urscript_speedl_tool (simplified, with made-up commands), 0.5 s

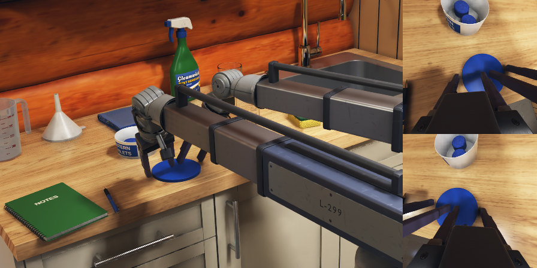R -68 664 1460, -42 87 26, 79 21 58, 52. L -144 665 1416, -2 87 49, 89 -21 40, 52. Camera 690, -2 38 92, 100 6 0

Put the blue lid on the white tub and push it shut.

right: speedl(in_tool([-0.003, 0.003, 0.006, 0.00, 0.00, 0.00]), a=5)
right: rq_move(89)
left: speedl(in_tool([-0.002, -0.001, 0.004, 0.00, 0.00, 0.00]), a=5)
left: rq_move(89)
